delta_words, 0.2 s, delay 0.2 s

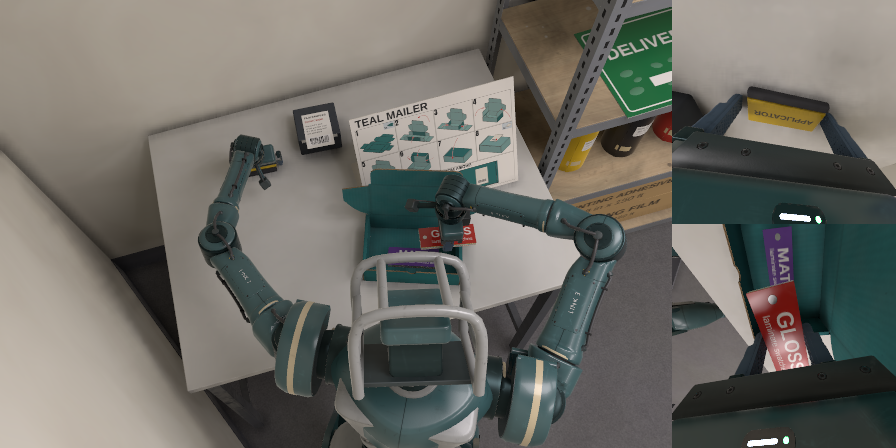R 153 1372 647, 0 100 0, -5 0 100, 49. L -338 1509 952, -6 94 34, -98 0 -18, 110. Base. Camera 2324, -7 89 45, 100 8 0

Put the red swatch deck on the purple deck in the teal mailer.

R left 76 down 49 away 16 cw 7 tipleft 1 close 10 L right 0
